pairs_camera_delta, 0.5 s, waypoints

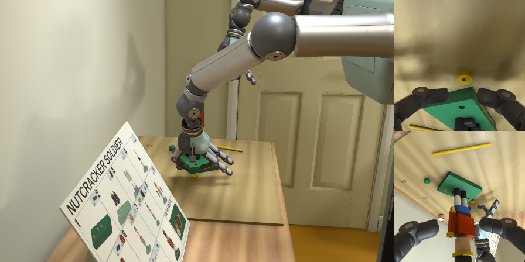R 90 -177 1581, -26 96 -14, 88 17 -45, 45, tips 0 -33 129, 23 102 129, 0 30 131, -23 102 129. L -2 115 1376, 7 78 62, -99 -1 12, 30, tips 0 29 130, 23 -102 130, 0 -19 129, -23 -102 130. Base. Camera 590, 2 -95 -32

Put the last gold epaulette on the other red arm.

R: position x=+0 y=+0 z=-1 rotation rx=+0.0 ry=-0.2 rz=-0.1 grip=+1 thumb thumb_x=+0 thumb_y=+0 thumb_z=+0 index index_x=+0 index_y=+0 index_z=+0 middle middle_x=+0 middle_y=+0 middle_z=+0 ring ring_x=+0 ring_y=+0 ring_z=+1 | L: position x=-3 y=+7 z=+12 rotation rx=+0.5 ry=+0.7 rz=+0.3 grip=+1 thumb thumb_x=+0 thumb_y=-3 thumb_z=-1 index index_x=+0 index_y=+1 index_z=+0 middle middle_x=+0 middle_y=-5 middle_z=+2 ring ring_x=+0 ring_y=+1 ring_z=+0 | base forward=+0 left=+0 turn_left=+0.0
